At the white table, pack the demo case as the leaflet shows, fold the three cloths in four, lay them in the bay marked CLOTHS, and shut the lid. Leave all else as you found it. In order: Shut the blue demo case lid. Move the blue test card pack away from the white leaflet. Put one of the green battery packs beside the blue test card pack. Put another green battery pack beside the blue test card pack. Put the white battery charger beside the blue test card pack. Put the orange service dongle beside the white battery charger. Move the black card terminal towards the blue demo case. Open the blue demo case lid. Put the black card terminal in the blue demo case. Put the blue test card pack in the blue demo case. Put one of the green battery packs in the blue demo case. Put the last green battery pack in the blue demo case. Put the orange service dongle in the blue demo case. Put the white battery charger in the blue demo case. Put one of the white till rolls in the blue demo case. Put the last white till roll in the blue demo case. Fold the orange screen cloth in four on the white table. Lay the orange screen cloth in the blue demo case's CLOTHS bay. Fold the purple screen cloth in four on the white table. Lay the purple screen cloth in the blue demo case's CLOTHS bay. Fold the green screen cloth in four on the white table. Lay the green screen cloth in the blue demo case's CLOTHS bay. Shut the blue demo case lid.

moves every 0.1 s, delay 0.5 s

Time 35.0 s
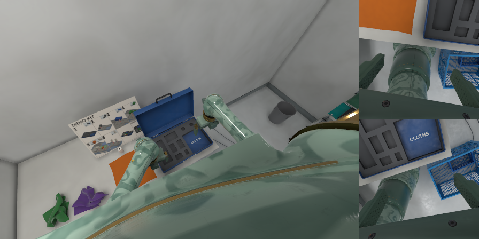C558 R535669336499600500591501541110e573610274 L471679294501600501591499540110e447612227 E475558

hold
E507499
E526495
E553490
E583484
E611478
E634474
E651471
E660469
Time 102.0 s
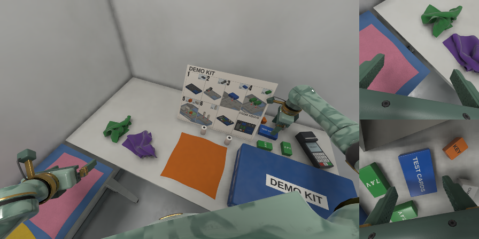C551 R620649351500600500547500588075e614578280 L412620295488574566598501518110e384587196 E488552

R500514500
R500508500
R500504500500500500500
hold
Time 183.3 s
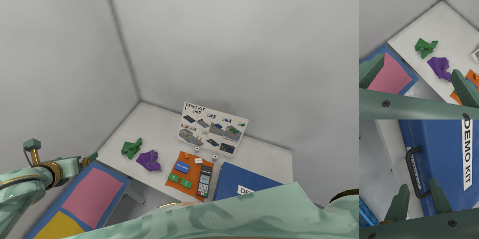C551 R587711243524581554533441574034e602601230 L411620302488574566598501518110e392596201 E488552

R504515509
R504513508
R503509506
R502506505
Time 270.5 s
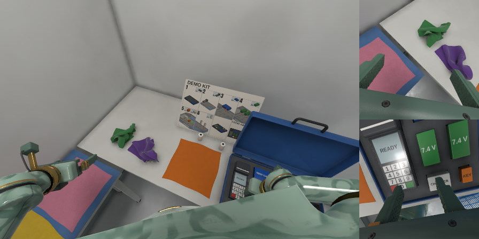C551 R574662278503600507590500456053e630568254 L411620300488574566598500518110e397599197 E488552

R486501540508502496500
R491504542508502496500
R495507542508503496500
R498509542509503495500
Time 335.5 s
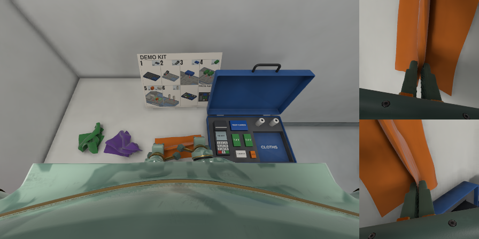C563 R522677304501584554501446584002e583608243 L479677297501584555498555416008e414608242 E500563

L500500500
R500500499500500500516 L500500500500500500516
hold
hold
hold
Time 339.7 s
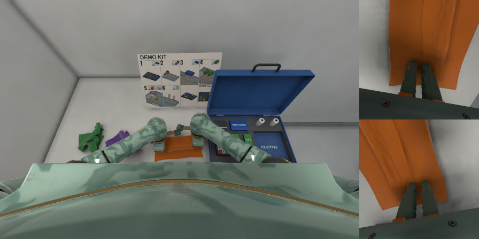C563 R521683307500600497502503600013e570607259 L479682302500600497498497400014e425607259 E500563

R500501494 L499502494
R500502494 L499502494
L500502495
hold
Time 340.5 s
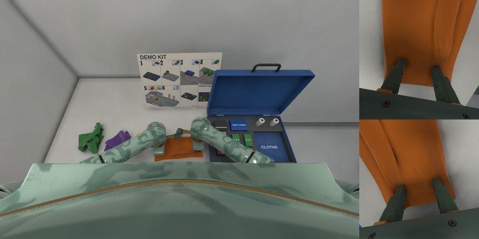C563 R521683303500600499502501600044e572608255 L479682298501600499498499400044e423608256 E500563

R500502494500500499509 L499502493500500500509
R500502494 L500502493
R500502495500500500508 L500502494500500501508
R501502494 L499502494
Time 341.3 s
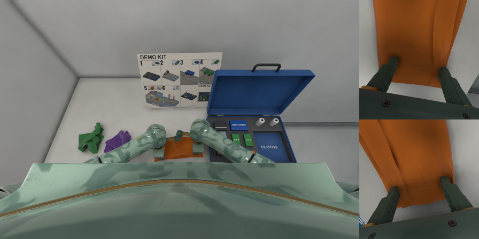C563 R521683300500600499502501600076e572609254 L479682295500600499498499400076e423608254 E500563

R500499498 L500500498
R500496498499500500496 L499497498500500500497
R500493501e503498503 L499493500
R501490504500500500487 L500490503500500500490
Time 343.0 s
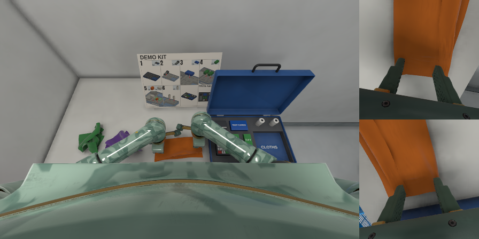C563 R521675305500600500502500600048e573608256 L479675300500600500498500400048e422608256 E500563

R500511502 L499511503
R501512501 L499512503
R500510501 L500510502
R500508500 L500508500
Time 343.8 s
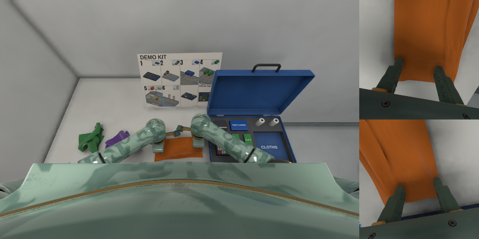C563 R521681306500600500502500600048e572608257 L478681301500600500498500400052e423608257 E500563

hold
hold
R500503501501500500494 L500502501500500500493
R500503503501500500490 L500502503500500500490
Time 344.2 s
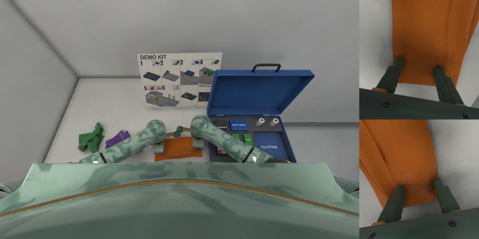C563 R521683306500600500502500600048e571608258 L478683301500600500498500400052e424608258 E500563

R501503504501501500492 L500502504500500500493
R501503504501501500490 L500502504500500500490
R501503504 L500502504
R501503505501500500492 L500502504500500500490
R501503505 L500502505
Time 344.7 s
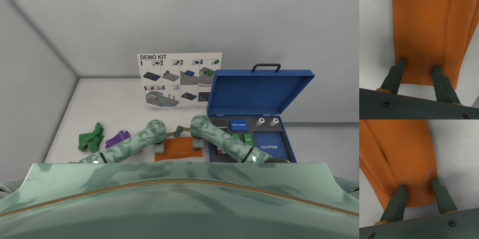C563 R521683306500600499501501600042e571608259 L478683302500600500498500400045e424608258 E500563

R501503505501500500492 L499502504500499500493
R501503505 L499502505
R501503505501500500494 L499502505500500500494
R501503505 L499502505
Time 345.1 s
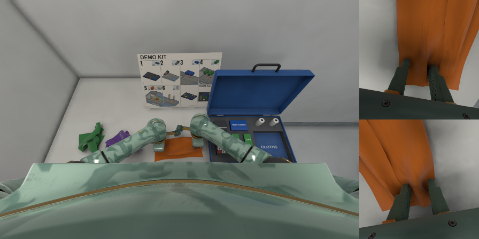C563 R521683308500600499502501600022e571607260 L479683303500600500498500400022e425607259 E500563

R501503505501500500495 L499502505500500500495
R501503505501500500495 L499502505500500500495
R502503504 L499502504
hold
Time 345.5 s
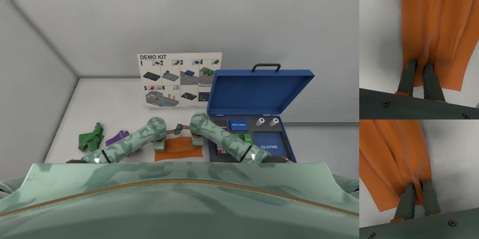C563 R521683309500600499502501600009e570607261 L479683305500600500498500400010e425607260 E500563

hold
R501503502 L499502502501500501490
hold
L499502501500500500500
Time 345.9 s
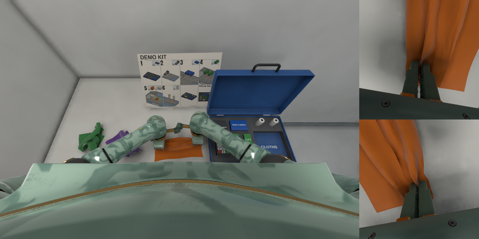C563 R521683310500600500502500600003e570607262 L479683306500600499498499400006e426607261 E500563

hold
hold
hold
R501500501 L500500500
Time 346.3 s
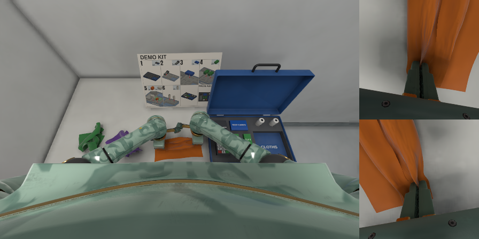C563 R521683311500600500502500600003e570607262 L479683306500600500498500400003e426607261 E500563

R501496500 L500496499
R501490498 L499490497
R501485495 L499485495
R501482492 L500482492
R500481490 L500482490
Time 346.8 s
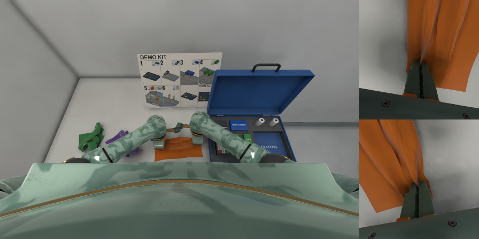C563 R521683311500600500502500600003e570607262 L479683306500600500498500400003e426607261 E500563

R500482489 L500482489
R500483489 L500483489
R500484489 L499484489
R500486490 L500485489
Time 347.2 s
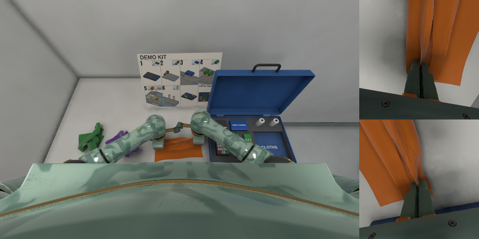C563 R521678309500600500502500600002e572607260 L478677304500600500498500400003e424607259 E500563

R500489493 L500490492
R500493495 L500494496
L500497498
hold
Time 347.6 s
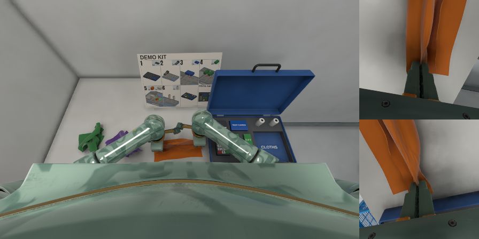C563 R521670304500600500502500600002e574608256 L478669300500600500498500400003e421607256 E500563

hold
hold
R500503500 L500502501
R500506500 L500506501
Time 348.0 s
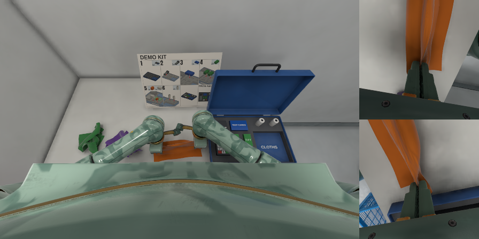C563 R521665301500600500502500600002e576608253 L478665297500600500498500400003e420608254 E500563

R500510502 L500510502
R500514503 L500513504
R501515505 L500514508
R501514508 L500514511
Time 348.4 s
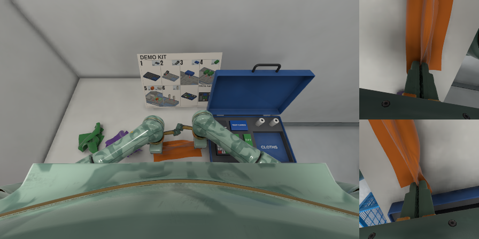C563 R521666301500600500502500600002e576608253 L478666297500600500498500400003e420608254 E500563

R500512510 L500513513
R500511510 L499512514
R501511511 L499511515
R501511512 L499511515
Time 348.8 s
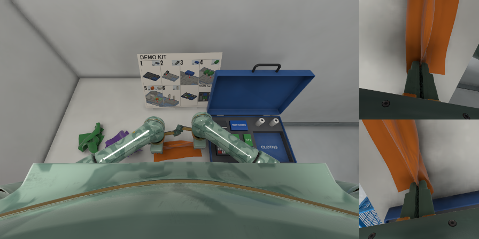C563 R521671302500600500502500600002e575608254 L478671298500600500498500400003e420608255 E500563

R501510511 L499510516
R501509510 L499509514
R501508508 L499508510
R501507505 L499507506
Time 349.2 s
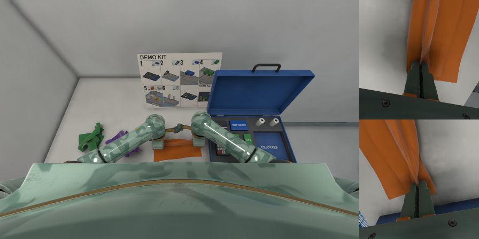C563 R521677306500600500502500600002e573608257 L478677304500600500498500400003e423607258 E500563

R501505503 L499504504
R501503501 L499502502
R501503501
hold
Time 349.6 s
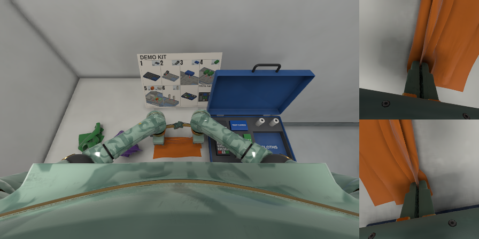C563 R521681311500600500502500600002e571607261 L478681311500600500498500400003e426606263 E500563

hold
R500503501500500500508 L499502501500500500510
R500503500500500500516 L498502501500500500515
R499503499
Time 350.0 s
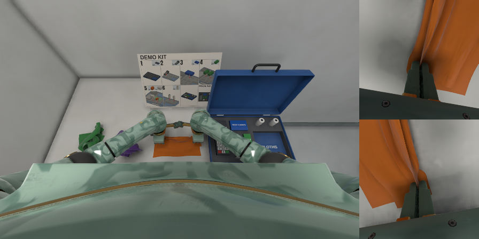C563 R521683313500600500502500600003e570606263 L478683312501600500498500400003e428606265 E500563

R499503497500500500508 L498501500500500501508
R498503497 L497501500
R498503496500501500508 L498501499500500500507
R498503495 L498501499
R498503495500500501509 L498501499501500500507
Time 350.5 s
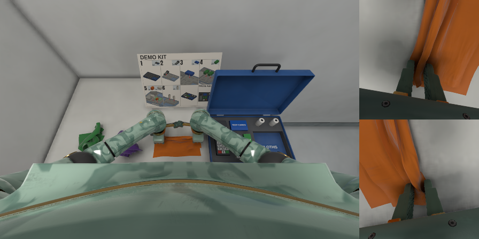C563 R521683313500600500501500600018e569606263 L478683312501600500498500400017e428606265 E500563

R498503495
R498503495499500500508 L498501498500500501508
R498503495 L497502498
R498503496500500500509 L498502498500500500507
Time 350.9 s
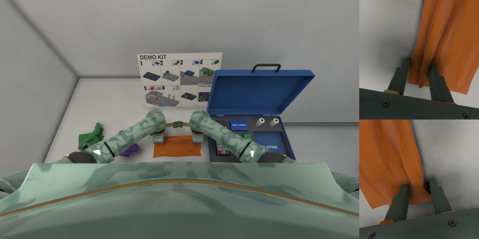C563 R521683312501600500502500600033e569606262 L478683312501600499498499400032e427606265 E500563

R498503495 L497501498
hold
R499503496
hold
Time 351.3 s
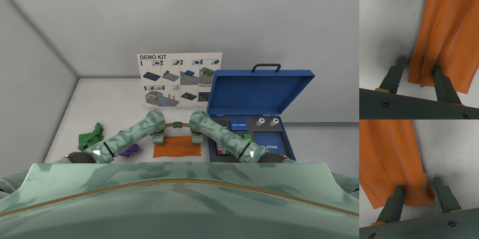C563 R520683311501600500502500600049e569607262 L477683313500600500498500400047e427606265 E500563

hold
hold
hold
R499496497 L499495499
R499489496500501501490 L499488497500500501494
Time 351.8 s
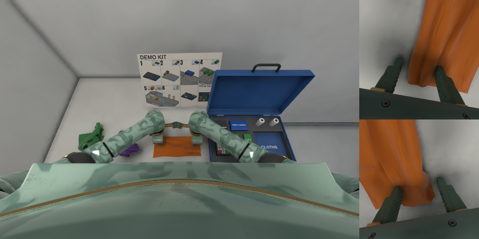C563 R520683311501600500501500600058e569607262 L477683312501600500498500400054e426606264 E500563

R498487492 L505486490
R498489486500500500491 L510490484
R498496484 L511497487
R498503486 L509503494
R498508491 L505508498
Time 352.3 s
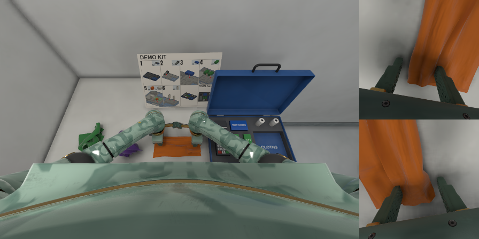C563 R520682310501600500501500600058e569607261 L476682312500600500498500400054e426606264 E500563

R499511496 L501511499
R500511498 L500510499
R500508500 L500507500
R500504500500500500497 L500503500500500499497
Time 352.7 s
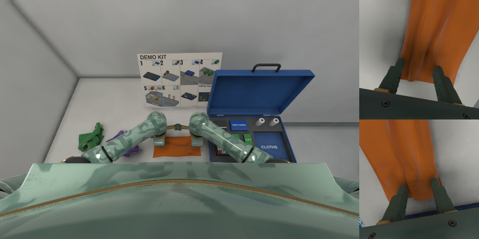C563 R519678305500600500502500600039e571608258 L480678308500600500498500400048e426607262 E500563

R500501500500500500510 L500501500
R500502501500500500509 L499501501500500500500
R500502501500500500503 L499501502500500500505
R501502502 L499501504
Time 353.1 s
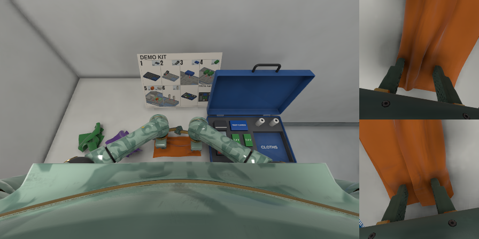C563 R519682303500600500502500600039e571608256 L481682307500600500498500400048e428607261 E500563

R501502503500500500507 L498501505500500500508
L498501504
R501502503501500500507 L498501503500500501503
L498501504
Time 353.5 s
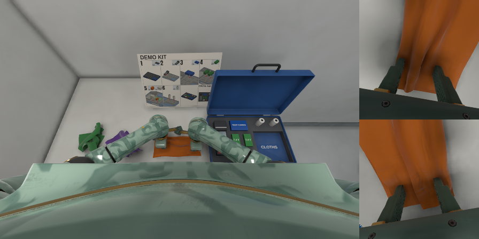C563 R519683303500600500502500600046e570608257 L481683307500600500498500400048e428607262 E500563

R501502503500500500507 L498501504
R501502504 L498501504
R501502503501500500507 L498501504501500500505
R500502504 L498501504
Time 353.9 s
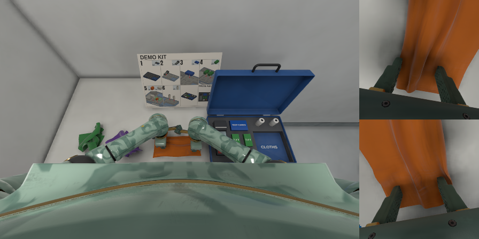C563 R519683304500600499502501600059e570608257 L481683308501600500498500400056e428607263 E500563

R500502503 L498501504
L499501503500500500500
R501502502
hold
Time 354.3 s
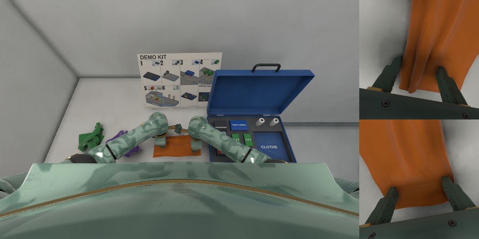C563 R519683305500600499502501600073e570608258 L480683310500600499498499400059e428606264 E500563

hold
R501497502 L500495501
R501490502501500500497 L500489501501499500500
R501481503500497500500 L500481499501496500500
